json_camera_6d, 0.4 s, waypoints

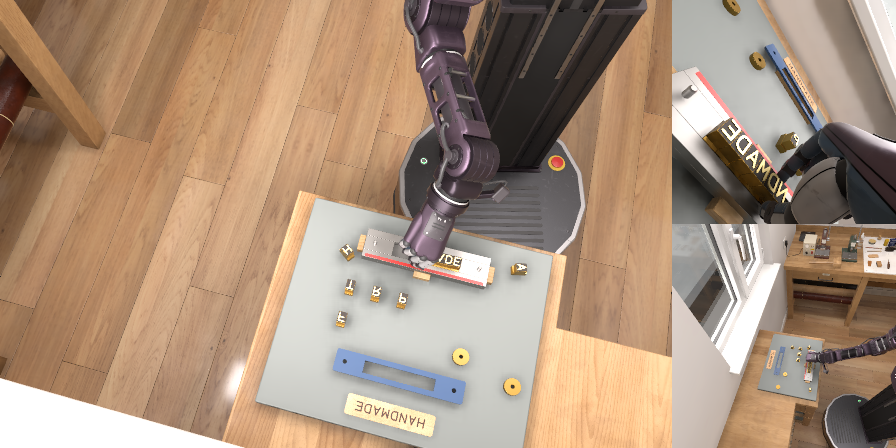R 132 46 1064, -28 27 92, -27 90 -35, 10, tips 13 23 104, 14 54 105, 6 38 53, -8 36 47, -18 35 43. Base. Camera 1071, 0 -35 -94
{"arm": {"position": [0.132, 0.046, 1.064], "rotation": [0.922, 0.346, 0.177, -0.269, 0.897, -0.350], "gripper": 0.010, "thumb": [0.013, 0.023, 0.104], "index": [0.014, 0.054, 0.105], "middle": [0.006, 0.038, 0.053], "ring": [-0.008, 0.036, 0.047], "little": [-0.018, 0.035, 0.043]}, "base": [0.000, 0.000, 0.000]}

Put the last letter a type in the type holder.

{"arm": {"position": [0.132, 0.043, 1.053], "rotation": [0.922, 0.346, 0.176, -0.269, 0.897, -0.350], "gripper": 0.023, "thumb": [0.012, 0.014, 0.104], "index": [0.013, 0.064, 0.106], "middle": [0.006, 0.037, 0.061], "ring": [-0.008, 0.034, 0.054], "little": [-0.017, 0.033, 0.047]}, "base": [0.000, 0.000, 0.000]}
